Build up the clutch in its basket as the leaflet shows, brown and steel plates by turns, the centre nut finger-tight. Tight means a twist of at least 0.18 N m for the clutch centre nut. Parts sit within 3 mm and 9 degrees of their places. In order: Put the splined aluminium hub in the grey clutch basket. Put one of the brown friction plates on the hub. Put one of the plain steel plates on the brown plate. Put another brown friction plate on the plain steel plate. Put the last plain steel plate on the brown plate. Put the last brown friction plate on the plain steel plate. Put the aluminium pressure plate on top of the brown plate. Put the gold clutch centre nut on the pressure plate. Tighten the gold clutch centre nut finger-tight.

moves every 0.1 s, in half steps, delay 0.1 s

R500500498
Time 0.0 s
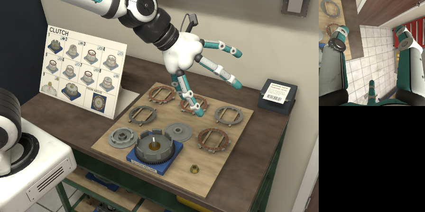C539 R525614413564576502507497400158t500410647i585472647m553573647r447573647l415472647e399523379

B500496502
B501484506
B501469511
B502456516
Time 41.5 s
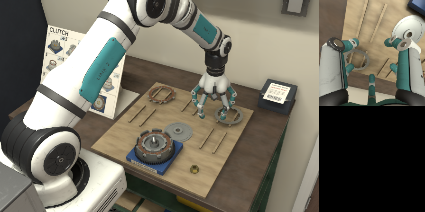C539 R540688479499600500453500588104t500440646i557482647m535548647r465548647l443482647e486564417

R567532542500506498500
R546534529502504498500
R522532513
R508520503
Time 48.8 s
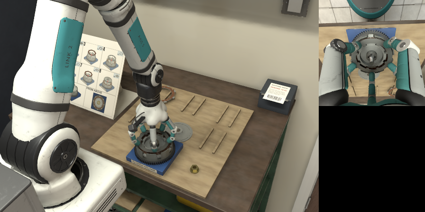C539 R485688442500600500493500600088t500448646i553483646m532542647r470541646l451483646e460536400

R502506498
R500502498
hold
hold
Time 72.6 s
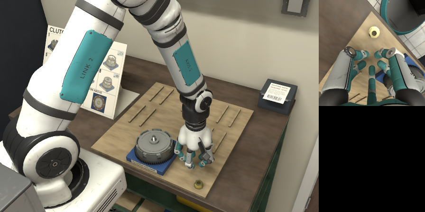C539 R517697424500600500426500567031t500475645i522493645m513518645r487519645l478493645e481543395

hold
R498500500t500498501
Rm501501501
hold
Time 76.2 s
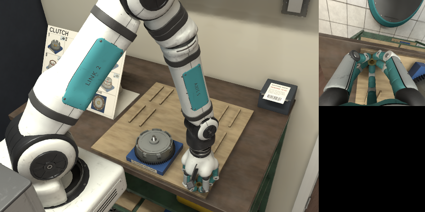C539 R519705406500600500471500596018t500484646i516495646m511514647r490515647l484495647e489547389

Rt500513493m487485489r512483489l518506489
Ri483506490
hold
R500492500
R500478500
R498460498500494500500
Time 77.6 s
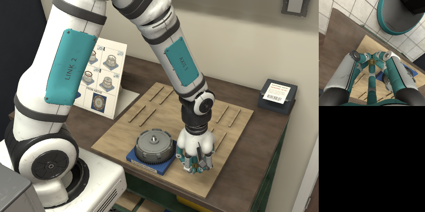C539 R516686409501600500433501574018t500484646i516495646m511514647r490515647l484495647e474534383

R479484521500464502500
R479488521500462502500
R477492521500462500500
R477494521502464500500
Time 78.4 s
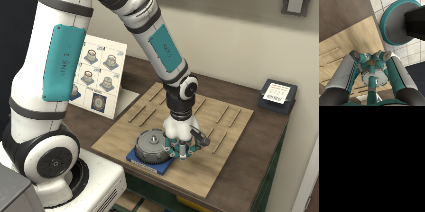C539 R506682419501600500404501527018t500484646i516495646m510514647r490515647l484495647e467532385

R479496521502462500500
R479496521500464500500
R476496523500464502500
R476496523500464502500
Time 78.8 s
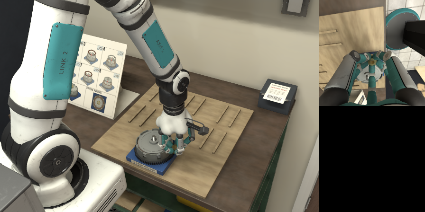C539 R501681425500600500400500499018t500484646i516495646m510514647r490515647l484495647e464531387

R476496523502464500500i484506490m485486488r512482487l517508489
R476496523502462500500
R474496525500462500500
R474496525500464500500
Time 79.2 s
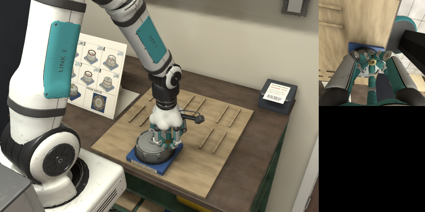C539 R496681430500600500404500471018t500484646i516495646m510514647r490514647l484495647e462531389

R474496527502464500500
R472496528502464500500
R467496530500462500500
R467500530500466500500
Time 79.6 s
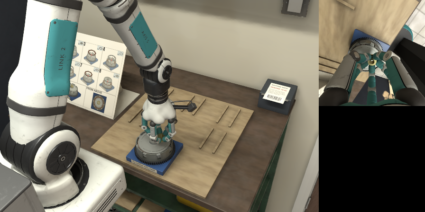C539 R491680436500600500414500449018t500484646i516495646m510514647r490514647l484495647e459532391

R470508528500476500500
R479510519502486502500
R491504507502494502500
hold
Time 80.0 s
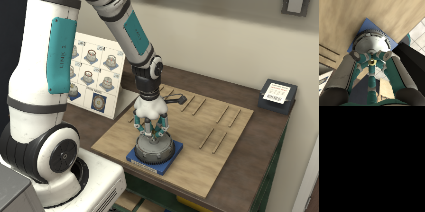C539 R484682442500600500426500433018t500484646i516495646m510514647r490514647l484495647e457533395

hold
hold
Ri485505491r513482487l517509489
hold
R502498498
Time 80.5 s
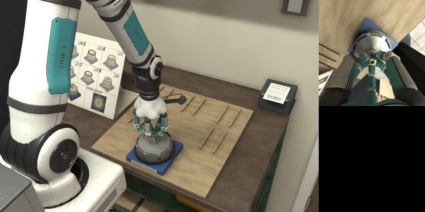C539 R484682442499600500426500432018t500484646i516495646m510514647r490514647l484495647e457533395

hold
hold
Rt499512494
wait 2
R501502496
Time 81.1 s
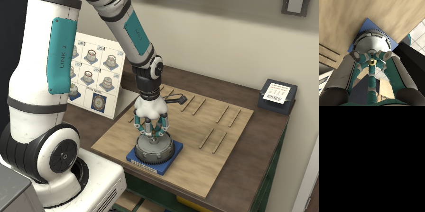C539 R484682442499600500426500433018t500484647i516495646m510514647r490515647l484495647e457533395

R500506498500500498500
R500510498
R500514498
R501516496
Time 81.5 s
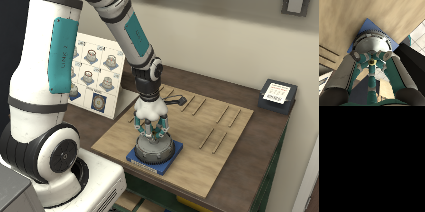C539 R484684442500600500426501432018t500484647i516495646m510514647r490515647l484495647e458533396

R501514496
R500506498500500500500
hold
hold
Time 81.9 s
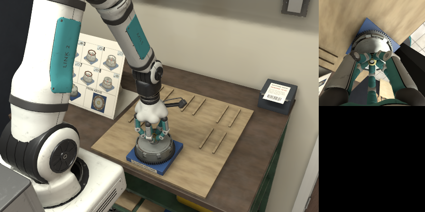C539 R484686442500600500426500432018t500484647i516495646m510514647r490514647l484495647e459535399

R501502496500538500500
R501502496500578500500
R500502498500596500500t499512493i486506492r513482487
R500502498500602500500
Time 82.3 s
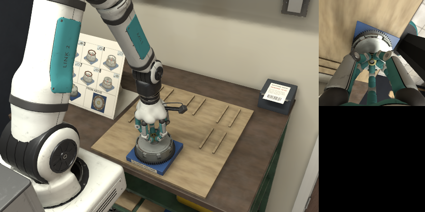C539 R484686442500600500407500464018t500484647i516495646m510514647r490515647l484495647e459535399

R501502496500604500500
R501502496500606500500
R500502498500606500500
R500502498500604500500
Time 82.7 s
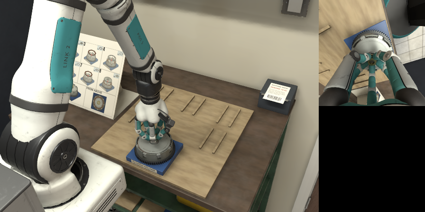C539 R485686442500600500408500540018t500484646i516495646m510514647r490515647l484495647e459535399

R500502498500604500500
R500502498500606500500
R500502498500606500500
R500502498500604500500
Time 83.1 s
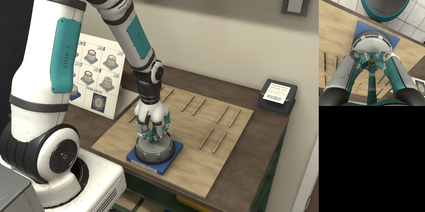C539 R485686442500600500463500593018t500484647i516495646m511514647r490515647l484495647e459535399

R500502498500604500500
R500502498500604500500
R500502498500604500500t499512494i487506493m484487488l517507490
R500502498500606500500
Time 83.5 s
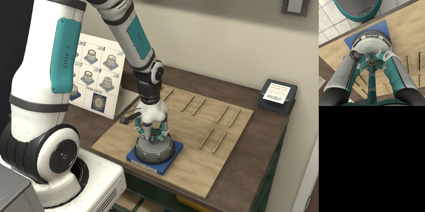C539 R484686442500600500538500592018t500484647i516495646m510514647r490515647l484495647e459535399

R500502498500606500500
R500502498500604500500
R500502498500604500500
R500502498500604500500
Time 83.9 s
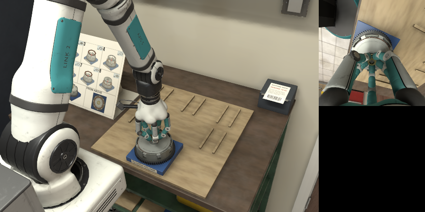C539 R484686442500600500592500538018t500484647i516495646m510514647r490514647l484495647e459535399

R500502498500604500500
R500502498500606500500
R500502498500606500500
R500502498500604500500
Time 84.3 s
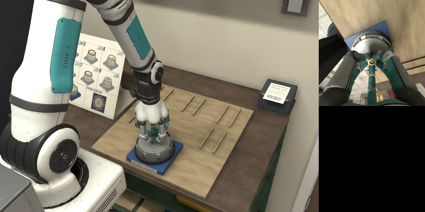C539 R484686442500600500592500462018t500484647i516495646m510514647r490514647l484495647e459535399

R500502498500604500500t499512494i488506493l517508489
R500502498500604500500t499512494
R500502498500604500500t499512494l518508489
R501502496500606500500t499512494
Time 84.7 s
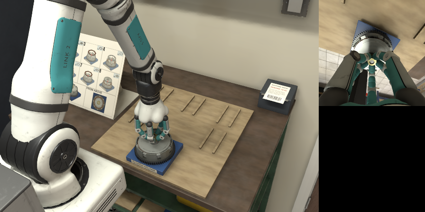C539 R484686442500600500539500408018t500484647i516495646m510514647r490515647l484495647e459535399

R501502496500604500500t499510494i489505494m487487489r512483488l516507490
R500502498500584500500t499505497i495503497m493494496r506492495l508504496
R500502498500554500500t500499500i500501500m500501500r500500501l500501500
R501502496500528500500i501500500r499500500l499500500
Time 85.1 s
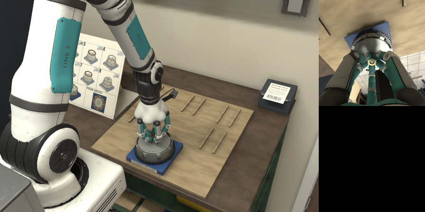C539 R484686442500600500474500404019t500483647i516495646m511514647r490515647l484495647e459535399

Rm500501500r499500500
Rt500499500i501500500r500500499l499499500
Rt500498500i502500500m500501500r499501499l499499500
Rt500493500i506498500m503505499r497504499l495498499
Rt500492500i508497500m504506499r496505499l493497499
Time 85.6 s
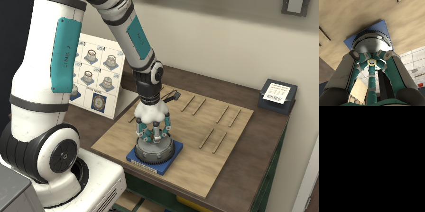C539 R485686442500600500466500406023t500482647i518494647m512516647r488517647l481494647e459535399

Ri505498500r498503500
Rt500498499i502499500m501501500l498499500
R500498498500474500500t500501500
R500498498500438500500i499500500r500499500
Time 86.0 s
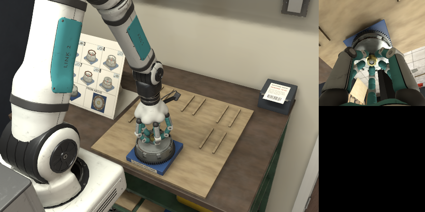C539 R485687442500600500466500406035t500474647i524492647m515521646r485521647l475492646e459535399

R500500498500414500500t500501500
R500500498500402500500
R500498498500398500500
R501498496502398500500
